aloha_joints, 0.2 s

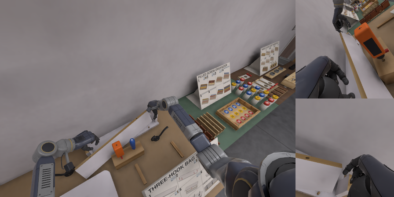R joints 24 36 -43 63 31 -52 -2, 621 -147 1030, 0 11 -99, 97 26 2, 38, tips 15 8 124, 18 77 125, 6 43 75, -10 40 66, -21 39 60. L joints 65 14 -51 85 58 -74 -76, 472 207 1031, 18 -15 -97, -54 81 -23, 13, tips 16 -20 125, 18 -52 119, 6 -44 69, -10 -40 62, -21 -40 56. Torso joints 842. Base. Camera 114 -17 1705, 69 -14 -71, -20 -98 0
[1.130, 0.248, -0.894, 1.483, 1.010, -1.296, -1.325, 0.14, 0.016, -0.020, 0.125, 0.018, -0.052, 0.119, 0.006, -0.044, 0.069, -0.010, -0.040, 0.062, -0.021, -0.040, 0.056, 0.425, 0.624, -0.754, 1.102, 0.539, -0.916, -0.034, 0.39, 0.015, 0.008, 0.124, 0.018, 0.077, 0.125, 0.006, 0.043, 0.075, -0.010, 0.040, 0.066, -0.021, 0.039, 0.060, 0.842, 0.000, 0.000, 0.000]

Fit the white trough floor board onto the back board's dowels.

[1.207, 0.221, -0.851, 1.484, 1.020, -1.325, -1.435, 0.00, 0.017, -0.047, 0.116, 0.018, -0.052, 0.120, 0.006, -0.044, 0.066, -0.010, -0.040, 0.059, -0.021, -0.039, 0.055, 0.442, 0.628, -0.723, 1.106, 0.448, -0.936, 0.081, 0.33, 0.015, 0.008, 0.124, 0.020, 0.068, 0.125, 0.006, 0.043, 0.074, -0.010, 0.040, 0.066, -0.021, 0.039, 0.060, 0.842, 0.000, 0.000, 0.001]
